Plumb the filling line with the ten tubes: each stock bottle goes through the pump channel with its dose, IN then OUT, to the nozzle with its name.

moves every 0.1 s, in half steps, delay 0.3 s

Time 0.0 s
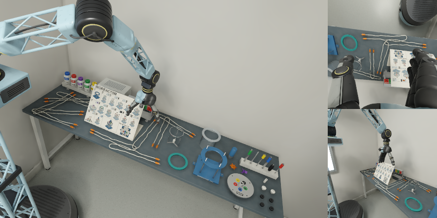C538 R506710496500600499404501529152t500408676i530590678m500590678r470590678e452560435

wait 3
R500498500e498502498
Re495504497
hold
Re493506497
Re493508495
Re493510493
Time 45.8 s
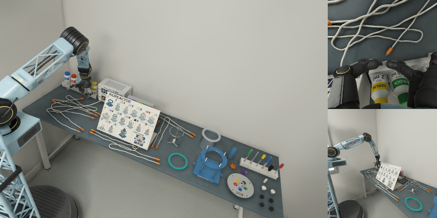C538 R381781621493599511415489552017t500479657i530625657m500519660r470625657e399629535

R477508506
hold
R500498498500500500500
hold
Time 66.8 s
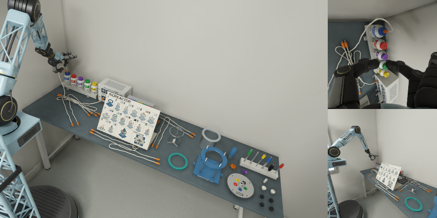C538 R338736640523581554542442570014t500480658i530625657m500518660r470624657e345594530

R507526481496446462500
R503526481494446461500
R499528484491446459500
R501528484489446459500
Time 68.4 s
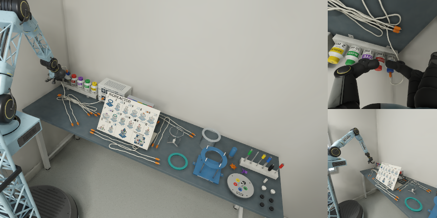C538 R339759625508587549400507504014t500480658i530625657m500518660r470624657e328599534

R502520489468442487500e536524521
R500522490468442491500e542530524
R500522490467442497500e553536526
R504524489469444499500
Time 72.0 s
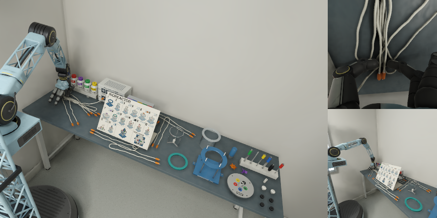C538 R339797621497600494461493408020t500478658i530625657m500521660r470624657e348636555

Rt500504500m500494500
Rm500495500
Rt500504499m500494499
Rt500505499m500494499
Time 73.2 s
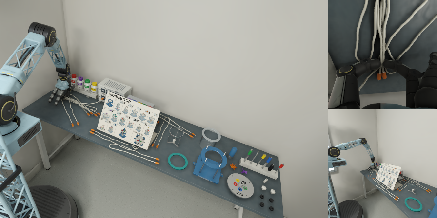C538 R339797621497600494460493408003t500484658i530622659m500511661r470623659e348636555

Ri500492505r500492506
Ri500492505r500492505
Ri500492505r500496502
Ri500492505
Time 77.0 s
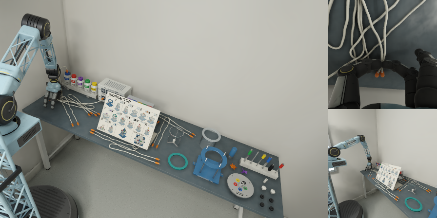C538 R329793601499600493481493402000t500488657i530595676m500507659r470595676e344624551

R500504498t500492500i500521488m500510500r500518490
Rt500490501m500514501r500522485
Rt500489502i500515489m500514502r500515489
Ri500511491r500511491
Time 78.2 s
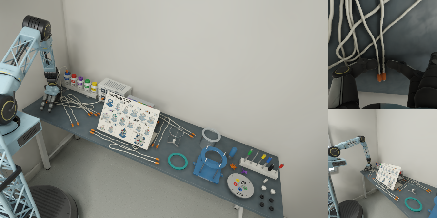C538 R327798598499600493485493401021t500477658i530624657m500521660r470624657e344627552

R491444497t500501499m500498499
R479440495t500507497i500496503m500489495r500496503
R471454495t500502500i500500499m500498500r500501500
R468478493t500504498i500499501m500494497r500499501
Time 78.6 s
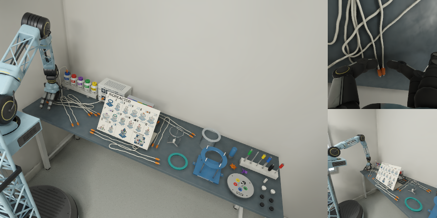C538 R327791598499600493485493401020t500477658i530625657m500521660r470624657e344621549

R479494495t500498501i500503498m500503502r500502499
Rt500500501
hold
hold
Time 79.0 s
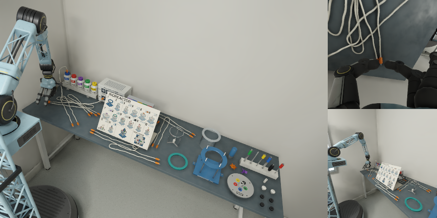C538 R322782597499600493485493401011t500481657i530623658m500515658r470624657e342614546

R498518500500508502500m500501501
R496534501500516502500
R494548501500520500500
R492550501500520500500
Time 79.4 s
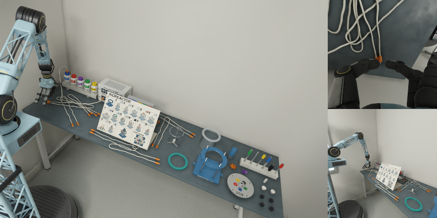C538 R321782597499600493485493401013t500480658i530625657m500517659r470625657e341614546

R494548499500514500500e483538519
R498542500500508500500e486532514
R500532500e494524511
R500524500t500502500m500498500e497518509
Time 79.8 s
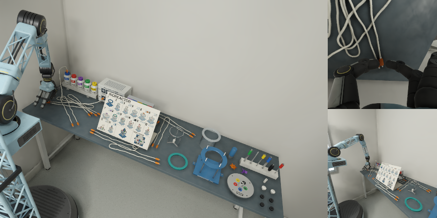C538 R319791597498600493472493404014t500480658i530625657m500518660r470625657e340621549

R500516498t500505500m500495500
R500512498
R498508498m500495500
R497508496t500502501m500495500
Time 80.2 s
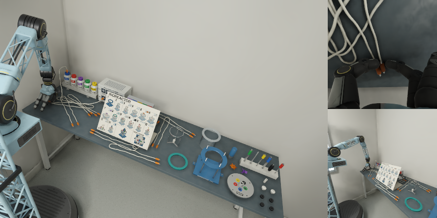C538 R319797598498600493468493405014t500481658i530625657m500518660r470625657e338627552

Rt500497501m500495500
Rm500495500
R499508496m500495500
Rt500497502m500495500
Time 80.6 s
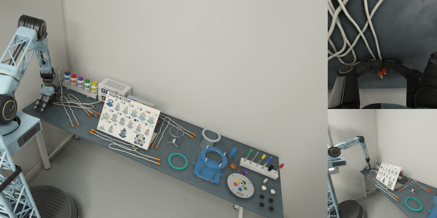C538 R319799598497600494468493405003t500486656i530625657m500512660r470625657e338627552

Rm500495500
Rt500500502m500497498
Rt500503500i500497503m500493495r500497503
Rt500506499i500492506m500489493r500493506
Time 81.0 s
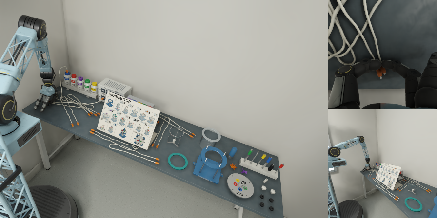C538 R319799597497600494468493405001t500484655i530625657m500508660r470625657e338627552

Rt500506498i500491508m500487492r500491508
R500496498t500507498i500492506m500487492r500492506
R500480498500500502500i500492506m500486492r500496503
R500460500t500508498i500496503m500485491
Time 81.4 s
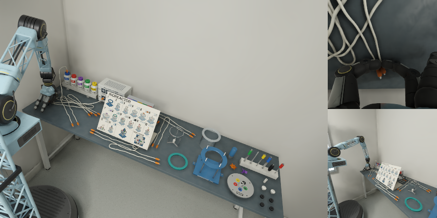C538 R319799598497600494468493405000t500485655i530622660m500507660r470622659e338627552

R500444500t500509497i500495503m500484490
R500454500t500510496i500495503m500483489r500501499
R500480500t500510495i500493504m500482488r500499500
Ri500492505m500481487r500499501
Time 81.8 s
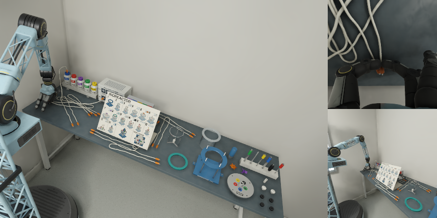C538 R319796597497600494468493405000t500485656i530613666m500506660r470611668e339624551

Ri500492505r500500499
Ri500492504r500502499
Rt500510495
R502488500r500502498
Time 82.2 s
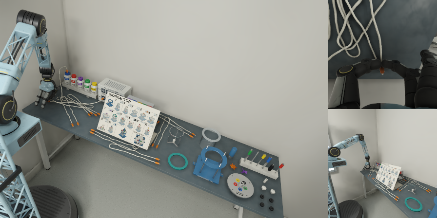C538 R319789598497600494468493405000t500486657i530606671m500507661r470607671e340619548

R502468500i500496501
R505448507498496498500
R512436522495488495500e493468481
R525434543492478489500t500511494m500479486e486478488
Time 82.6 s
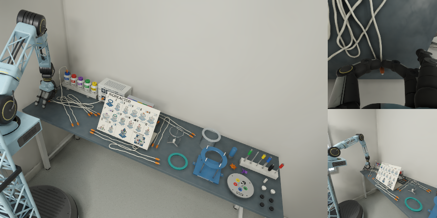C538 R319788598497600494468493405000t500486657i530598675m500507661r470606671e340619548

R538434561489468482500t500513492m500476482e484496499
R550436573490462477500t500515491m500473480e481508505
R553440578494460475500t500516490i500501500m500473479r500507496
R551440577501458471500i500503499m500472478
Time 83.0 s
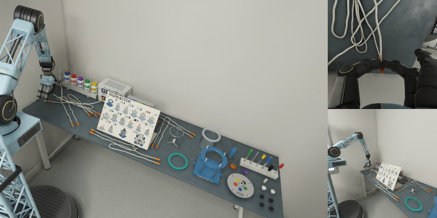C538 R322776602501600491476492403000t500486657i530594676m500507662r470602674e340613545

R551440575509456466500t500517489i500504499r500508495
R552446573518456461500i500504498m500471477r500506496
R548454569527458455500t500518488m500470476
R542464562531462454500
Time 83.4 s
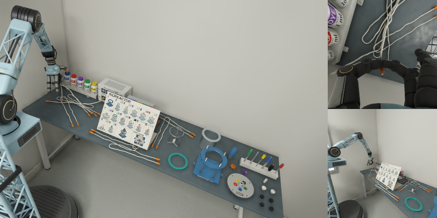C538 R333762618522597490503489401000t500486657i530596676m500506662r470605673e335613545

R532474549530466459500t500519488m500469475
R529482540530472461500t500520487m500469474
R526484534530476463500i500500501m500468473
R522486533528478463500t500521486i500499501r500501499e395536487
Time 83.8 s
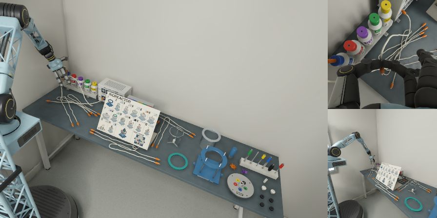C538 R345752633548586515531499405000t500486658i530599674m500506662r470609670e320611542

R521488529526480463500t500521485m500467472e399550490
R525492530528480463500e387574492
R524492533532480458500t500522484i500498501m500466470r500502498e381598493
R524492533533482454500e412608506
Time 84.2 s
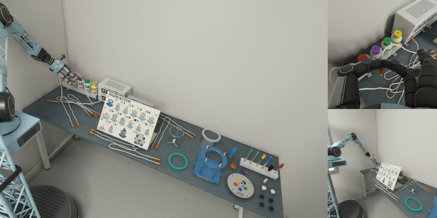C538 R350748640562569538547506412000t500486658i530600674m500506662r470609670e299615539

R528494536536482450500i500498501m500465469r500503498e462608526
R496500503500500500500t500523483i500498501m500464468
hold
hold
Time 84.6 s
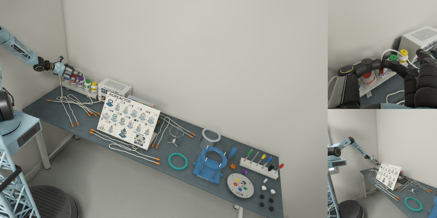C538 R356745648571539558561508421000t500487658i530598675m500506662r470604673e280630538

R500500500
hold
hold
Ri500498500r500503498e517490505
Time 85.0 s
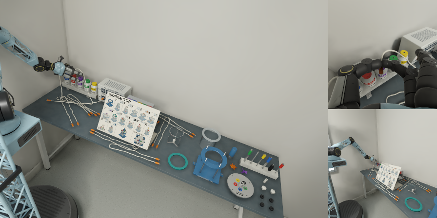C538 R355745648571539559561508421000t500487659i530596676m500506662r470605672e280630538

Re538482512
Re549478514
Re549480514
Re551480514
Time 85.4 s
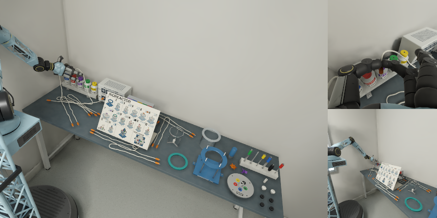C538 R355745648571539559561508421000t500487659i530595676m500506662r470605672e281629538

Re551482514
Re551486514
R500500500e551486512
Re553488512
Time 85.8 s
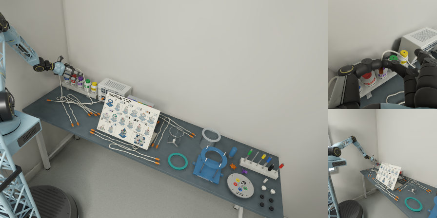C538 R355745648571539558561507421000t500487659i530594676m500506662r470605672e291625541

Re553490512
Re544492509
hold
hold
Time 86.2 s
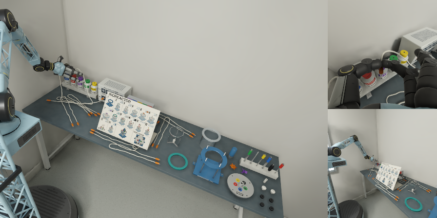C538 R355745648571539558561508421000t500487659i530594676m500506662r470605672e302622544

hold
hold
R507498505505494493500
R510496511512486486500
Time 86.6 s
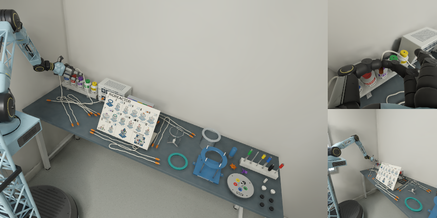C538 R355745648571539559561508421000t500487659i530594676m500506662r470605672e308621545

R512498514517480477500
R515498520520478470500
R520498523523478464500e476574526
R521502527526478459500
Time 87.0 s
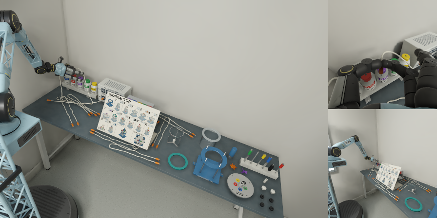C538 R357744649570533563565507424000t500487659i530594676m500506662r470605672e306623546

R520522523521484468500
R515542520515490479500
R512544514508496489500
R508538509
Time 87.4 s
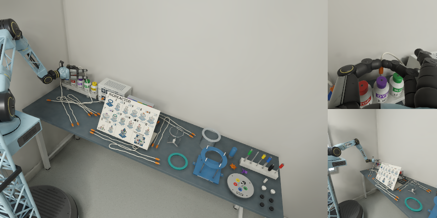C538 R360743655564506577577500436000t500487659i530594676m500506662r470605672e301637550

R505520503
Rt500521486i500498501m500468473r500501499
Rt500518488i500494503m500472478r500499501
R500498500t500514491m500476483r500498501
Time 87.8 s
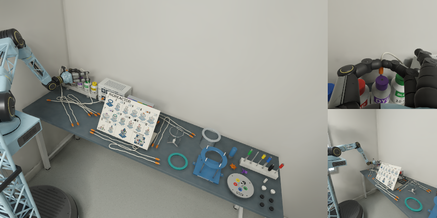C538 R363752658560495579579497439000t500487659i530594676m500506662r470605672e299653555

Rt500512492i500496502m500480486r500501499
Ri500501500r500503498
R499498496502500500500t500510493i500503499m500483488r500501499
R496498488508500499500t500509494i500504498m500484489r500499500
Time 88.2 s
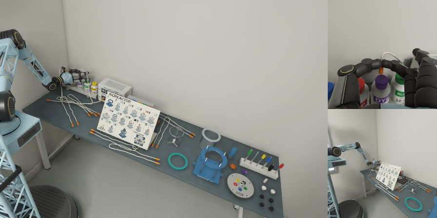C538 R363752658560495580579497439000t500487659i530589678m500506662r470603674e299654555

R493500481512500496500t500508495m500486491e494516501
R491500479512498496500i500503499r500497501
R496502487508498499500t500507496m500488492r500496502
R502506498504500499500r500495502
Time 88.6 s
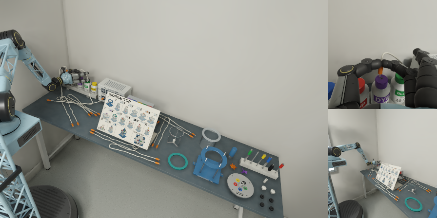C538 R362752657560491579579498439000t500486659i530592677m500506662r470603673e299655555

R507508507m500489493r500495502
R508510509
R507510507r500497501
R505510505t500507496
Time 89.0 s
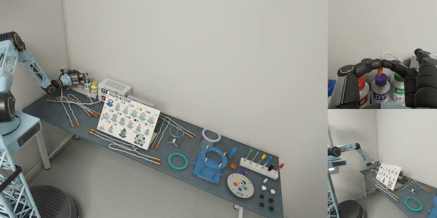C538 R361752655560487579580500440000t500486659i530594677m500506662r470599674e298658555

R505510503
R502506500
R499508496t500507495
R499512496t500508495m500487492
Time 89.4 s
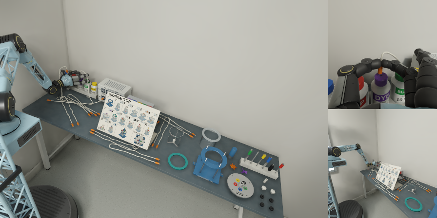C538 R363755657560487579580500440000t500486660i530594677m500506662r470595676e299660556

R500514498t500509494m500486491
Rt500510493m500485489
Rt500511493m500483489
Rt500512492m500482487
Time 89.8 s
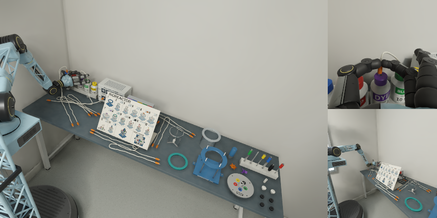C538 R363755656560486579580501440000t500486660i530594677m500505662r470595676e299662556

hold
R498508498
R500500500500500500500
R500490500
R500482500
R500476500t500509494m500486491
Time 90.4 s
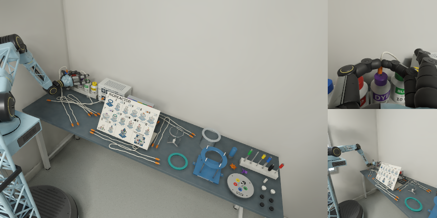C538 R363755656560486579580501440000t500486660i530594677m500505662r470595676e299661556

R502478500t500507496i500499500m500490494r500499501e506482499
R500484500
hold
Ri500501500
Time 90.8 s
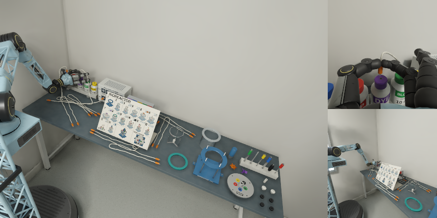C538 R363752656560486579580501440000t500486660i530594677m500505662r470595676e298659555

hold
R502500500
hold
hold
R502498500
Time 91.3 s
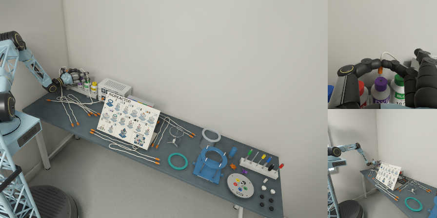C538 R363750656560486579580501440000t500486660i530595677m500505662r470594677e299657555

hold
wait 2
R497506494502500498500
R494510489503500493500
R492512487503500491500
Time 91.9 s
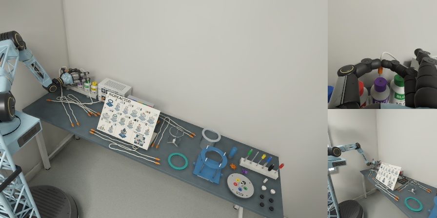C538 R363750656560486579580501440000t500486660i530594677m500505662r470594677e299656555

R492510491503500491500
R500510498
R505510505
R508510509
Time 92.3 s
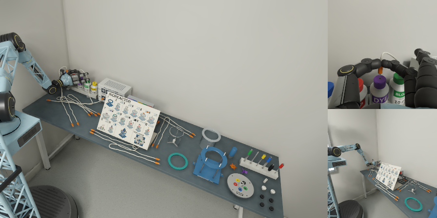C538 R363751655559484579580499440000t500486660i530594677m500505662r470594677e298660555

R507512507
R507510507
R505510505
R502508500
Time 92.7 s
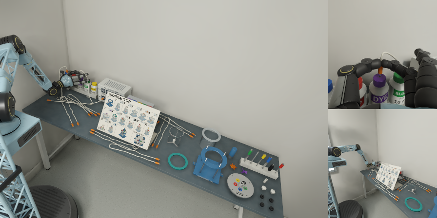C538 R363754655559481578580497440000t500486660i530594677m500505662r470594677e298663556

R499508496
R499510496t500508495m500488492r500501499
R500512498t500509494m500487491
R500510498498500500500m500486490
